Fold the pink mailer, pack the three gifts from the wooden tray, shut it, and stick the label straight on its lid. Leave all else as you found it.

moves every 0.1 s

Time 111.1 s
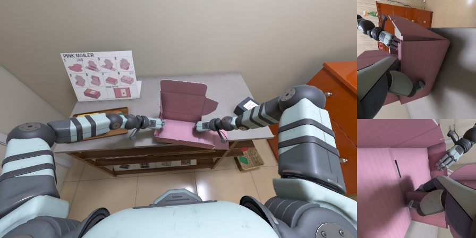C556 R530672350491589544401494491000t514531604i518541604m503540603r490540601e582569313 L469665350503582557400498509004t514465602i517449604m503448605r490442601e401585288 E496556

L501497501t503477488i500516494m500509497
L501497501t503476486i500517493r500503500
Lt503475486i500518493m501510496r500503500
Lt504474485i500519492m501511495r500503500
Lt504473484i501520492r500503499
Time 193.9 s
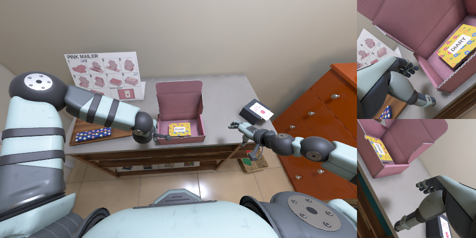C556 R567639322492598516457483589081t513489603i518587605m503589606r489590602e628568246 L470647327500600500512500401069t513501604i518421605m504420605r490420602e427553299 E496556

L442498497500499500500
L442497499500498500500e437505466
L442498501500498501500e438509459
L442498504500497500500
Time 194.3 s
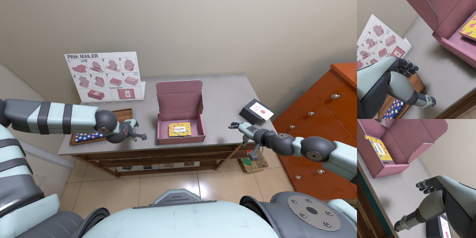C556 R567639322493598516457483589081t513489603i518587605m503589606r489590602e629568246 L444646326500600499514500401069t513501604i518421606m504420605r490420602e401554285 E496556

L441498506500497500500
L441498507500497501500
L442499507500497501500
L444498508500497500500
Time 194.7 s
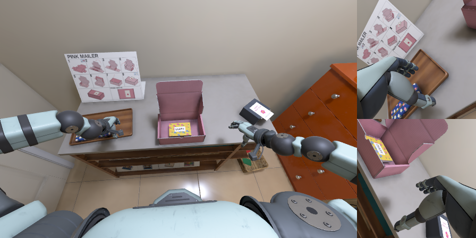C556 R567638322493598516457483589081t513489603i518587605m503589606r489590602e629568246 L423646328500600499518499402069t513501604i518421606m504420605r490420602e385559265 E496556

L442498509500497500500
L442499508500497500500
L443499507500497501500
L444498508500496501500e492512480
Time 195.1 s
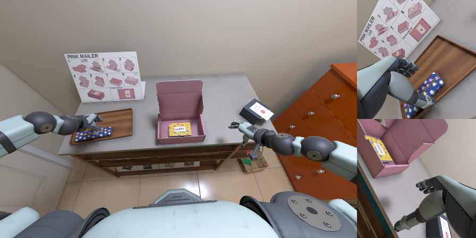C556 R567638322493598516457483589081t513489603i518587605m503589606r489590602e629568246 L399645331500600499522499402069t513501604i518421606m504420605r490420602e379564252 E496556

L445499508500496500500e495510487
L452507507500497500500
L463514506
L480517503
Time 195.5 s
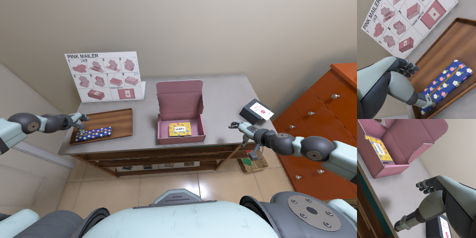C556 R567638322493598516457483589081t513489603i518587605m503589606r489590602e629568247 L379648334500600499526499403069t513501604i518421606m504420605r490420602e378567249 E496556

L493515500501499500500
L499509499
hold
hold
hold
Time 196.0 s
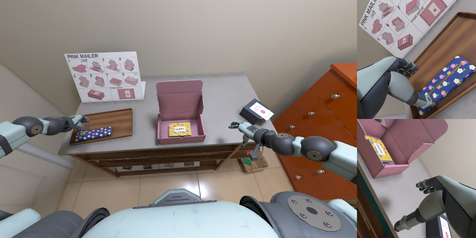C556 R567638322493598516457483589081t513489603i518587605m503589606r489590602e629568246 L377653334500600500527500404069t513501604i518421606m504420605r490420602e378568250 E496556

hold
hold
L501499499
L502499499
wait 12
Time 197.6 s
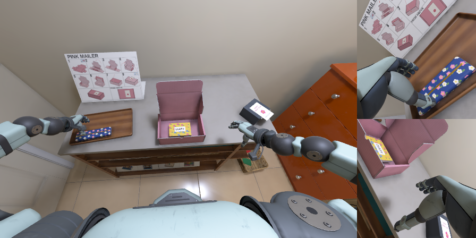C556 R567638322493598516457483589081t513489603i518587605m503589606r489590602e629568246 L378653334500600500527500404069t513501604i518421606m504420605r490420602e378568250 E496556

L501506500500501500500t500497500i500502500m500503500r500503500
L503513501t500495501i500501500m500501500
L503521501500502500500t500487501i500506501m500504500r500502500
L504525501t500499500i500501500m500501500
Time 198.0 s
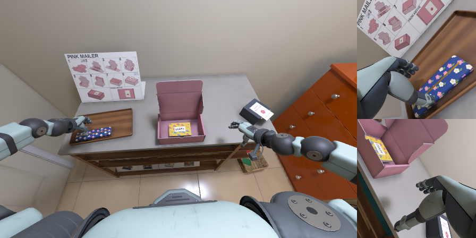C556 R567638322493598516457483589081t513489603i518587605m503589606r489590602e629568247 L378656335500600500526500403064t513498605i518422606m504422605r490422602e378569253 E496556

L502522499t500494500i500503500m500502500
L501513499t500506499i500498499m500499500
L500506499m500499500
Lm500499500
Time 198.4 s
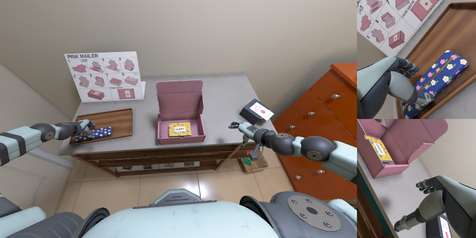C556 R567638322493598516457483589081t513489603i518587605m503589606r489590602e629568246 L379664335500600500525500403061t513496605i518423605m504423605r490422602e379571257 E496556

hold
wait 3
L500500499
L500502499
L501505499
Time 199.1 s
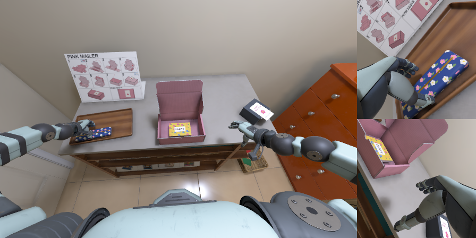C556 R567638322493598516457483589081t513489603i518587605m503589606r489590602e629568246 L379665335500600500525500403064t513499604i518423605m504422605r490422602e380571257 E496556

L501506499
L500505499
L500505499
L500505499
